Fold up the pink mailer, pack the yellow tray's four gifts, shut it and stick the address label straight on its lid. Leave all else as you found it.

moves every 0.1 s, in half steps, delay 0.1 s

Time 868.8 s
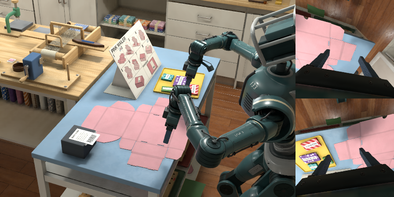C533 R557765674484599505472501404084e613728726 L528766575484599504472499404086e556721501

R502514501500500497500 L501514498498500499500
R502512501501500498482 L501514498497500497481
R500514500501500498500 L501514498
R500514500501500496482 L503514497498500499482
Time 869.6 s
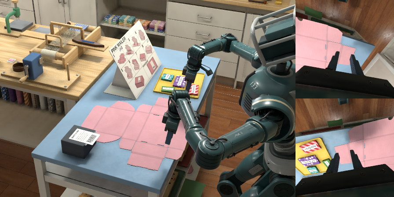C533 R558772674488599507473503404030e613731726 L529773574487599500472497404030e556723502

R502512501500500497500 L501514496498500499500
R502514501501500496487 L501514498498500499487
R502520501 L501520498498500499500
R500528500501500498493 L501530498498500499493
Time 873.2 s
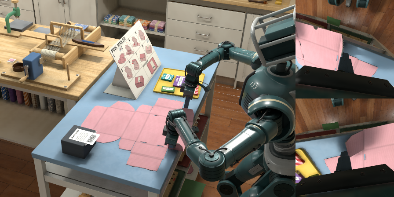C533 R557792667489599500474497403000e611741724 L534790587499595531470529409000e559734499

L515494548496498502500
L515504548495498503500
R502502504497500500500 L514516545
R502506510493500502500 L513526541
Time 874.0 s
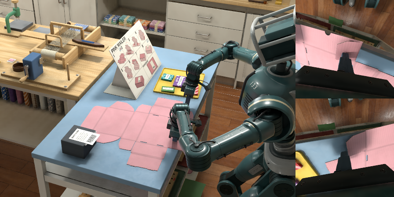C533 R558795670486598489476486404000e618742727 L539797605497596528470526408000e550738514

R496516489476498507500 L501522506
R493498476481498505500
R492494481
hold
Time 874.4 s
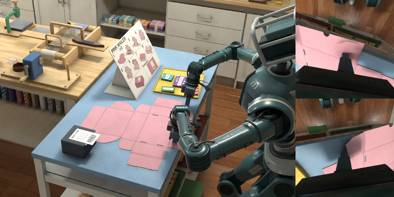C533 R557798669483595474478471407000e625744729 L539800606497596528470526408000e549740515

hold
R497502487496500502500
hold
R497502487497498500500
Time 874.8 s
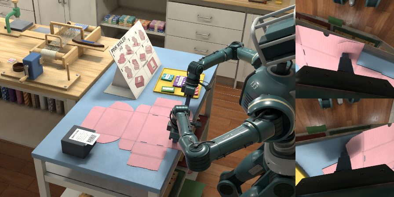C533 R557797669482595474477470407000e625744729 L539800605497596528470526408000e549740515

hold
R497498485
R495484475
R491468464
R488464451
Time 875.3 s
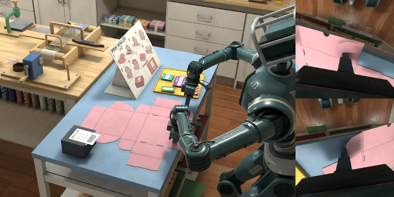C533 R557796668482595474477471407000e625744729 L539800605497596528470526408000e549740515

R486468442
R486478442503500500500
R485484443507500498500e437494469
R484502440507500498500
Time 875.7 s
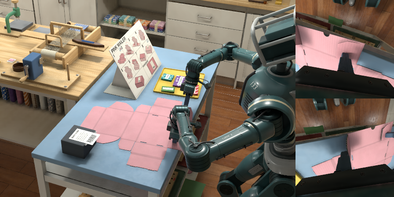C533 R554789657482595474478470407000e616743725 L539800605497596528470526408000e549740515

R483518442504500498500
R485532452
R489540463
R493546474
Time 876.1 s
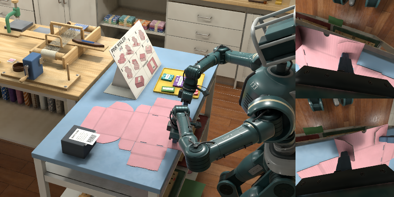C533 R551791645483596478478474406000e604745718 L539800605497596528470526408000e549740515

R496538486 L502506501498500499500
R501492511506502499500 L499476486496500499500
R507442532510502498500 L494442469492500501500e501458483
R510414542513500497500 L487416459488498505500
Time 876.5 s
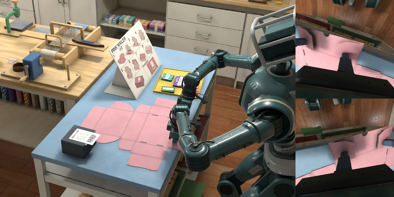C533 R550797643484596479477476406000e602748715 L539798604498596526470525408000e549739515

R504414545514500496500 L482414456485498506500
R484440557515502494500 L459438459485498503500
R463466568517502496500 L431466461485498503500
R444490578517502496500 L410492465485498503500
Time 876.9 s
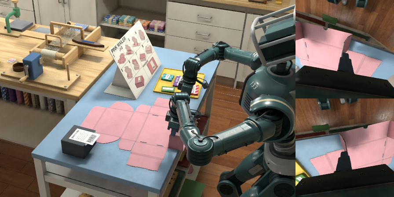C533 R550780653486598489475486404000e602738718 L534781595494598517470514406000e550729512

R433506582514502496500e489484494 L400506467486500504500
R425518578513500497500e483486489 L396516472486500504500
R422522570513500497500 L394520478488498505500
R417526564510502498500 L394526488491498505500e482502544
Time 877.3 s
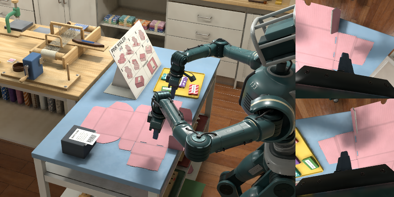C533 R536780670489599500474497403000e600734717 L513782588492599506471504404000e548727516

R415532557508502499500 L396532497492498504500e479504560
R418538549507500501500 L403536501e479510563
R427542538506500502500 L419542504496500502500
R454546522504500501500 L448544504497500503500
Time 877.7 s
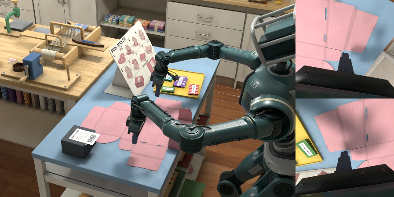C533 R519786683492599506473503404000e592734709 L491788587490599500472497404000e543729528

R478538508 L475540505499500504500
R493532502 L493534502
R496522499 L496522502
R496512499
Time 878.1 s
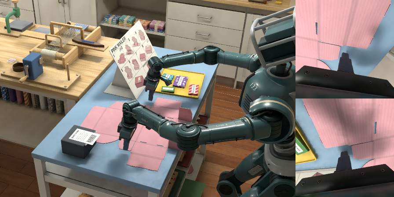C533 R512795686492599508473505404000e588738704 L484796587489599499472495404000e542733534

hold
hold
hold
R497510495 L499510504
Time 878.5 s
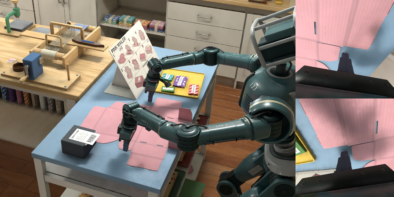C533 R512796686491599508473505404000e588739704 L484798587488599499472495404000e542734535

R490520490 L499520507
R489520485 L501522511
R488514483 L503514513500498500500
R492506481 L504506517
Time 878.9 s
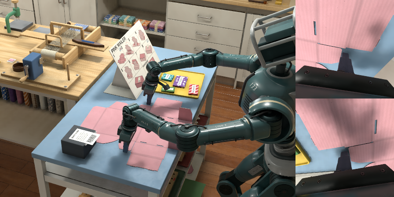C533 R510800684491599508473505404000e587741702 L484801589488599499472495404000e542735536

R494502479 L504502517
R494502479 L506502518
R495502478
R494498479 L506498518
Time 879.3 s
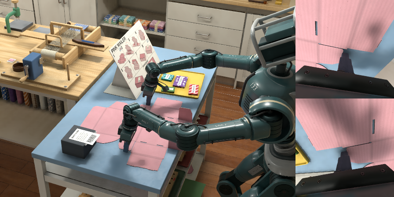C533 R509800683492599510472507404000e585741699 L484801590488599497474494404000e542736538

R495492478 L506492518
R493480476493496502500 L505480519
R495468475489496504500 L508470522510504498500
R493464471483496504500 L508466528517504496500
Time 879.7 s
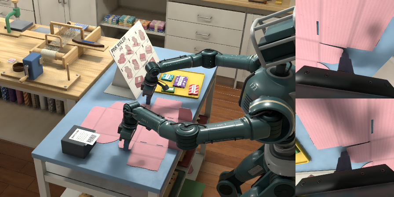C533 R509797683492599510473507404000e585740699 L484799590488599496474493404000e542735538

R493468471481496505500 L510466532522504492500
R495482475 L510474534533506491500
L511484537543506489500
R497504482494498501500 L514492543541506487500
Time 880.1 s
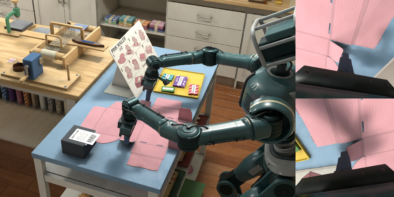C533 R509791681489599502474499404000e586738701 L485791593492599514472512405000e542733534

L515494551532506490500
R497508485 L518500556515504494500e496504517
L518508556500502497500e495498532
L514502553496500502500e492492535
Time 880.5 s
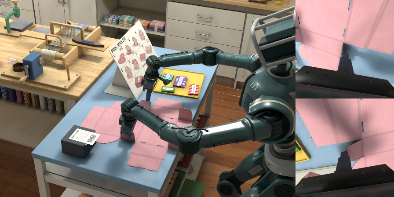C533 R509791680490599501474498404000e586738701 L488789604499595531470529409000e543736533

R496504486496498502500 L512506549496498502500
R496506489493498502500 L512516546
R497510495490498502500 L510526542
R499518504486498504500 L509534533
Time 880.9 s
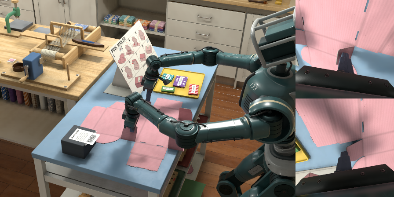C533 R509792681489599499474496403000e586739702 L491791614497596528471526408000e542735541

R500524513481498508500 L507536524
R501528511475496508500 L503538515
R499528504472496508500 L502534510
R496514489476498507500 L501522506
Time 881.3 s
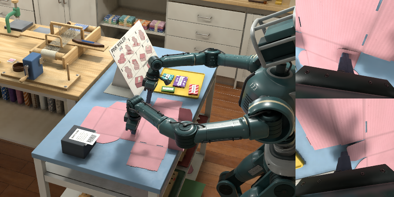C533 R509797683485598484477481405000e590743706 L492799619497596528471526408000e542739545

R493496471481498505500
R489478460487498503500
R488470454e488482493
R490478458e491488492
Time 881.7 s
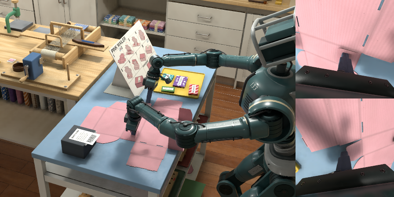C533 R509794681482595474477471407000e592745707 L492800619497596528471526408000e542740546

Re495498496
R499500502
hold
R497498497
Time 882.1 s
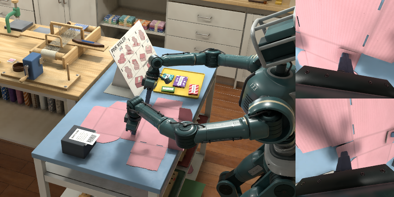C533 R508793676482595473478469407000e591743706 L492800619497596529471527408000e542740546

R494484482
R491472464
R487474450504500498500
R483486445507500498500
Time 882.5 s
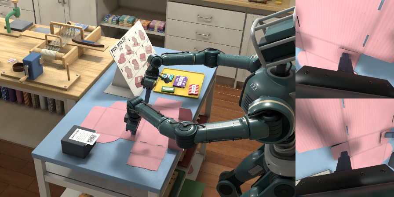C533 R506789671482595473478469407000e589742704 L492800619497596529471527408000e542740546

R485504443507500498500
R485518443506500499500
R485532452
R489542460
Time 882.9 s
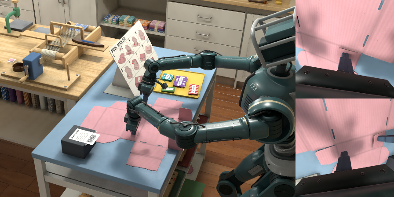C533 R503790658483596477478474406000e583741696 L492800619497596529471527408000e542740546

R493546474
R496536486500502500500 L500506497497500500500
R500492510504502498500 L497486487494500501500
R506442531510500498500e499460517 L495460475493500502500
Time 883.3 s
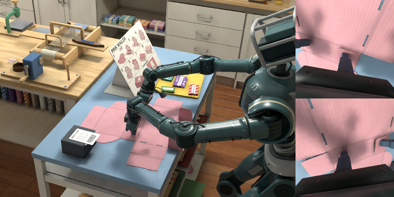C533 R502798654484596478477475406000e581745691 L492800619497596527471526408000e542740546

R509414539513500497500e499442523 L491440470492500504500
R515414538515498497510e502450520 L493434471490500502500
R520434529517482498500e504464517 L496436471489498504500
R524454515516466500523e507472516 L503440468489498507510
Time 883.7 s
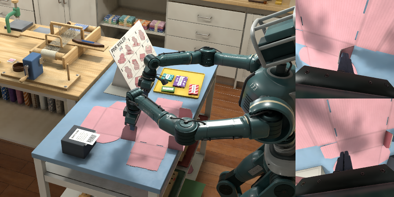C533 R504781662485598488479485403006e582735695 L491787613495598521471519406000e541734543

R530474501516452503500 L524456471491498511507
R535486495516444506520 L543474476494498516507
R536494494517440504500 L557486477496498520500e511484434
R534492494517440504520 L566492479498498522510e514482439
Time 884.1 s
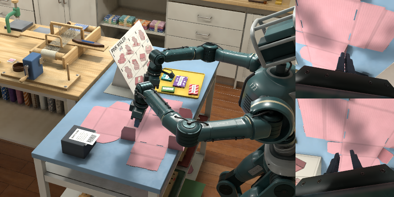C533 R511776662486599495517497401037e584732699 L497778607484598516471511405009e542728534

R532492493515442504500 L572496479498496522500
R533492491515442504520 L573498480498496522506
R535492492517440504500 L571498480498498522500
R535492492517440504520 L571500480498498522505
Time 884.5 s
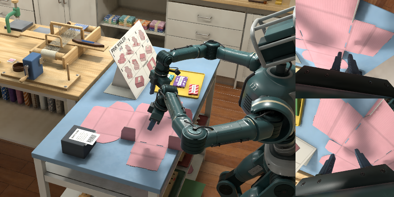C533 R518774660484599501558510419066e587730703 L512777602467594514472504404020e545725522

R534492494516442503500e515484520 L571506480499498520500
R532492493515442504520 L568512481502500520505
R529492493515448504500 L559514481503500518500
R525494492513456503500 L551514485504500514500e505504488
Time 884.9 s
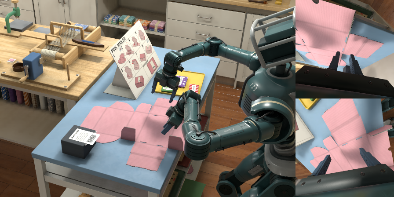C533 R526772659479598505586521454095e590728708 L527778598453587514472500404030e548726515

R517496496509468502500 L537512489502500510500
R510496498504480501500 L524508493501500506500
R506498499503490500500 L513504497
L503500500500500500500
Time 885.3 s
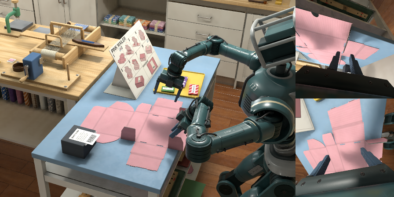C533 R529771658476597506594524475096e591727710 L534780596447583516472500404030e549728514

hold
hold
R489504517496526499486 L466500500496500492495
R478508533492550501472 L435498501494500482490
R473512540490560500500 L422496501492500478500
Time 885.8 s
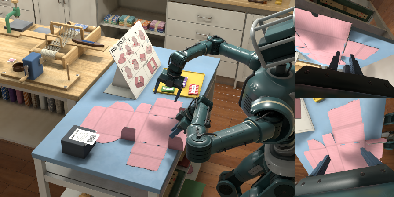C533 R529771659477597507592524468091e591727710 L532780596449585515472500404027e549727513

R474510538490560500472 L422494501491500480494
R475508537492558501500 L423494502492500481500
R477510538493558499477 L423494502492500481496
R475510539491560498500e497498495 L423494499492500481500e485490540
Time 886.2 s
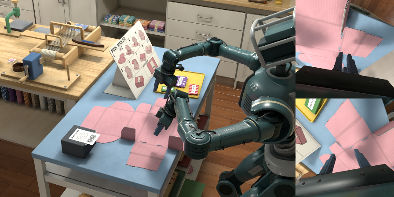C533 R523773667481598509568520430055e591729709 L515780596463592509472498404014e547726517

R474510538490560500481e495502493 L423494499492498481500e484488544
R475508537492558501500e494504492 L428498500492498481500e484492551
R477510538493558499481 L433504502494500482490
R477508538492558501500 L442510504497500485500
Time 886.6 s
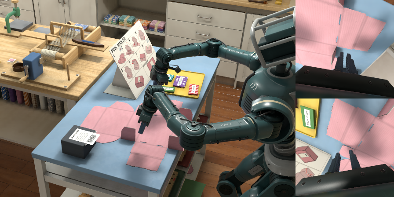C533 R517775676486599510530514406027e590730708 L498779596478597503473497404010e544724527

R476512535492556501482 L452518505499500489500
R477518531493550499500 L465528508502500491500
R481528526493544499500 L477538512504500493500
R487544515494530501500 L490548515507502495500
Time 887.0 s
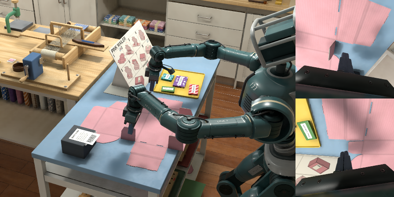C533 R512778684490599509489508401000e588731705 L488782597488599502472499404000e541726537

R491558508497516500500 L499552517510502498500
R496562502500508500500 L503550515510500498500
R498558499 L503542513508500499500
R500544497e500512497 L502530510506500499500
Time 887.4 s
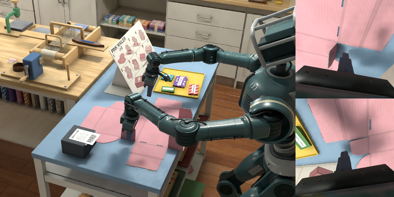C533 R510790686492599507473505404000e587737703 L487793600492599508472505404000e541733540

R500526497 L501520506504500498500
R498510499 L502510504
R500504500
hold
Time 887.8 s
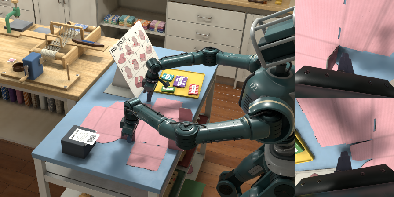C533 R510796686492599508473505404000e587739702 L487798602493599512471509405000e542736540

hold
R500508497 L499508504503500500500
R501516496 L500516510506500499500e500502503
R501520496500502500500 L501520514507500498500
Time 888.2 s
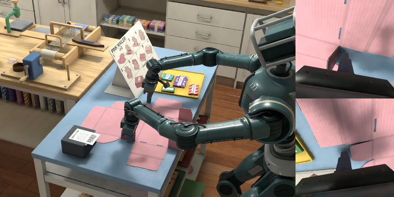C533 R510798685492599508473505404000e587739702 L488799603493599513471510405000e542736540

R499518494 L501516514506502499500
R498510490 L501510511503502500500
R496504486 L501506511
R496504483 L503506513
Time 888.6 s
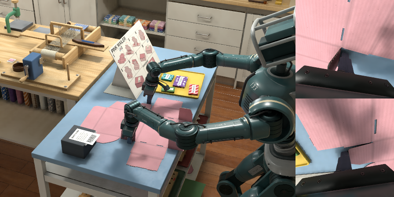C533 R510800684491599508472505404000e587741701 L488802605493599516471513405000e542737541

R496504483 L503506515
R496504486
R496502489 L502506510503500500500
R496498489
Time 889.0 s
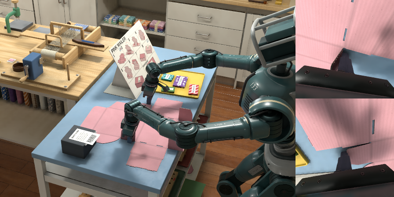C533 R510800683492599509472506404000e586741700 L488802606493599515471513405000e542737543

R496492489
R496484489
R497480487
R494474485492500504500
